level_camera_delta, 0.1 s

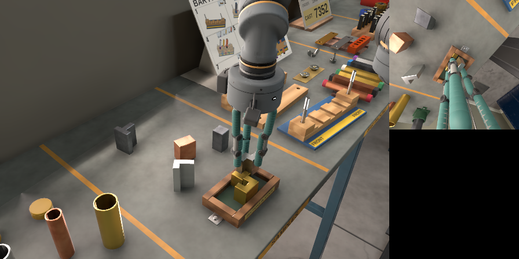R 111 485 568, 0 100 1, 85 0 53, 34. Base. Camera 567, 0 59 81, 100 0 0

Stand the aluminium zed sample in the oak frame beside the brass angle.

R500516501500500500466 B500500500
